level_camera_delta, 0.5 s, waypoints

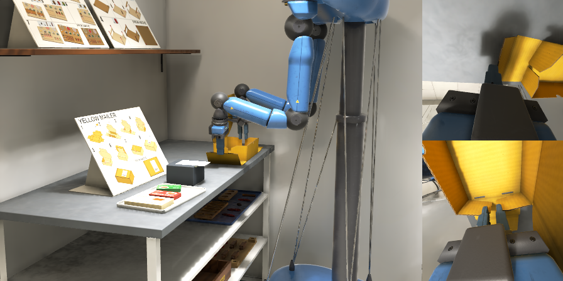R 157 416 2617, 3 100 -1, -96 3 29, 18. L 39 422 2255, 2 98 18, 29 -17 94, 0. Base. Camera 492, 0 16 99, 100 0 0

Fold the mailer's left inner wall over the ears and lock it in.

R501508500499500499502 L491528477489500503501 B500500500
